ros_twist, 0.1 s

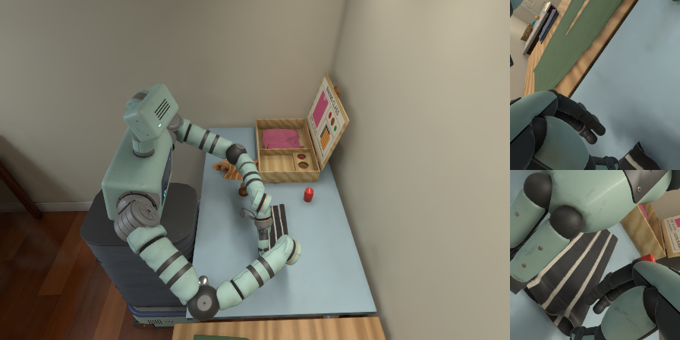R 562 -190 53, 17 -1 -99, 6 100 0, 26, tips 13 20 104, 18 59 105, 3 59 106. L 478 -189 51, 13 1 -99, -2 100 0, 26, tips 12 -20 105, 18 -58 105, 3 -58 105. Base. Camera 411 -762 1042, 3 72 -70, 100 -3 2

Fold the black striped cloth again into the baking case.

right_twist: {linear: {x: -0.005, y: -0.022, z: 0.011}, angular: {x: 0.00, y: 0.00, z: 0.00}}
right_gripper: {position: 0.027}
right_thumb: {thumb_x: 0.000, thumb_y: 0.000, thumb_z: 0.000}
right_index: {index_x: 0.000, index_y: 0.000, index_z: 0.000}
right_middle: {middle_x: 0.000, middle_y: 0.000, middle_z: 0.000}
left_twist: {linear: {x: 0.005, y: 0.082, z: 0.032}, angular: {x: 0.00, y: 0.00, z: 0.00}}
left_gripper: {position: 0.027}
left_thumb: {thumb_x: 0.000, thumb_y: 0.000, thumb_z: 0.000}
left_index: {index_x: 0.000, index_y: -0.009, index_z: 0.000}
left_middle: {middle_x: -0.001, middle_y: -0.018, middle_z: 0.001}
cmd_vel: {linear: {x: 0.000, y: 0.000}, angular: {z: 0.00}}
